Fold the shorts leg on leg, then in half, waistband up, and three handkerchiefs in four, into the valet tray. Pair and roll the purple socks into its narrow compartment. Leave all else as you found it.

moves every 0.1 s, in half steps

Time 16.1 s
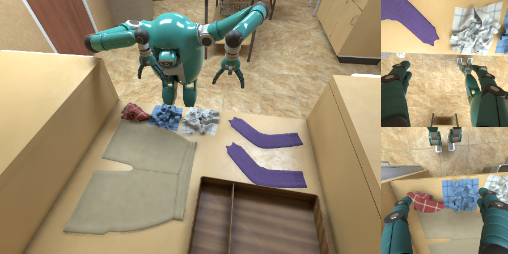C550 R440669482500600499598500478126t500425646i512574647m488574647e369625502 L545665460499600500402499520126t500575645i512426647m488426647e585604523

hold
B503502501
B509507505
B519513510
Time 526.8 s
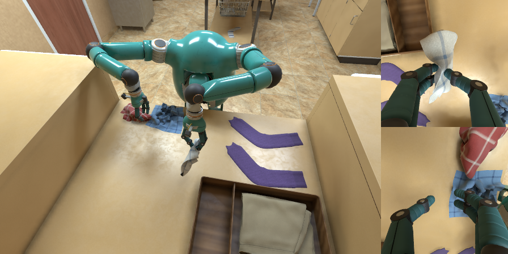C550 R433686426501600500521500598036t500473645i512526647m488526646e380625478 L500668365495597478408504538001t500507643i512488646m488489646e573615407

L556488479495526493500
L561494477495526493500
L563496478495526493500
L566496475495524493500e552496513
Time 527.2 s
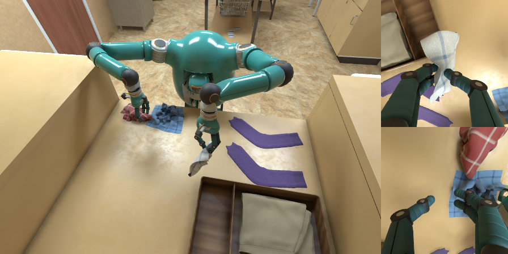C550 R433686426501600500521500598036t500473645i512526647m488526646e380625478 L513666361495597475417510555001t500507643i512488646m488489646e584615408

L567496474495524493500
L570496473493526492500
L573498472493528492500
L575496471493526492500
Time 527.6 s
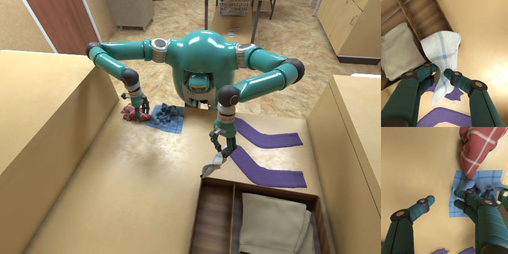C550 R433686426501600500521500598036t500473645i512526647m488526646e380625478 L528666355495596471430517569001t500507643i512488646m488489646e595616411

L576496469495526493500
L576498469495526493500
L577500467493528492500
L577500467493528492500
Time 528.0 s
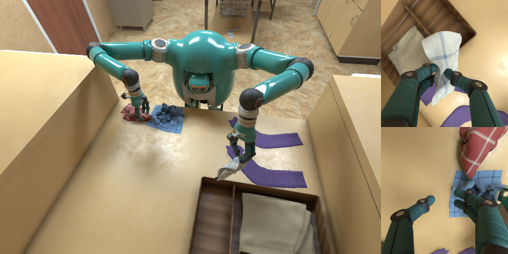C550 R433686426501600500521500598036t500473645i512526647m488526646e380625479 L544665348494594468446524581001t500507643i512488646m488489646e605618415

L577500467493526492500i500516493
L574500468493526492500
L574500468493526492500e530500520
L577500467494526490500i500516493
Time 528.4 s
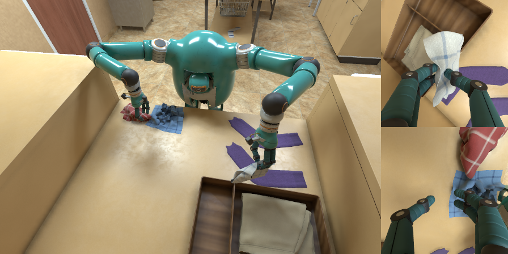C550 R433685426501600500521500598036t500473645i512526647m488526646e380625479 L560665341492593464464531588001t500507643i512489646m488489646e612619419

L580502466495524488500
L582508463495522488500
L584508462495522488500
L584510462495522488500
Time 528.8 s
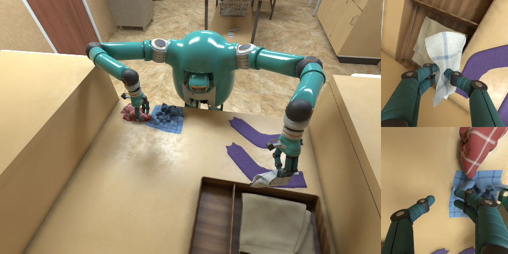C550 R433686426501600500521500598036t500473645i512526647m488526646e380625478 L578666333493592462482536592001t500507643i512489646m488489646e616621421

L579512464495520488500
L568516467495520488500
L555516472495520488500
L537518476495518488500
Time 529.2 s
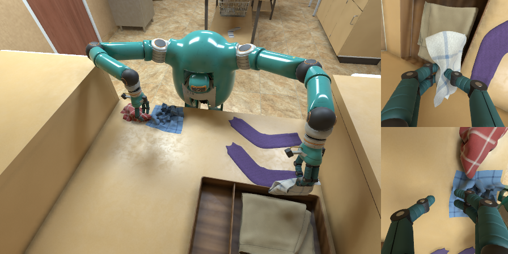C550 R433686426501600500521500598036t500473645i512526647m488526646e380625478 L593669326495591460499540592001t500507643i512489646m488489646e617624421

L521522481496516491500
L509534487496510494500
L501546489
L498558490m500516493
